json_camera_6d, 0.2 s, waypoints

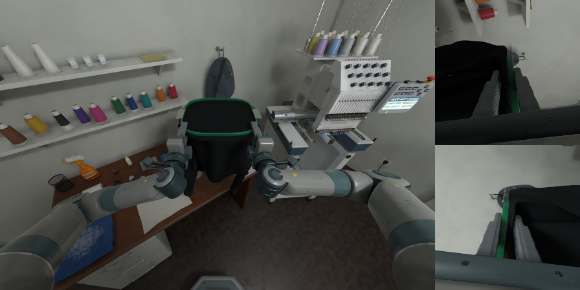R 147 -72 612, -1 -69 73, -1 73 69, 22. L -135 -70 611, -1 -69 73, 1 -73 -69, 25. Base. Head 0 43. Camera 868, 0 -73 -68
{"right": {"position": [0.147, -0.072, 0.612], "rotation": [1.000, -0.005, 0.013, -0.005, 0.726, 0.687], "gripper": 0.022}, "left": {"position": [-0.135, -0.070, 0.611], "rotation": [-1.000, 0.002, -0.011, 0.006, -0.728, -0.685], "gripper": 0.025}, "base": [0.000, 0.000, 0.000], "head": [-0.001, 0.750]}

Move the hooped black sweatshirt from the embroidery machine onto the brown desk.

{"right": {"position": [0.148, -0.072, 0.611], "rotation": [1.000, -0.007, 0.010, -0.002, 0.720, 0.694], "gripper": 0.000}, "left": {"position": [-0.135, -0.071, 0.610], "rotation": [-1.000, 0.004, -0.011, 0.005, -0.716, -0.698], "gripper": 0.000}, "base": [0.001, -0.001, 0.024], "head": [0.000, 0.750]}
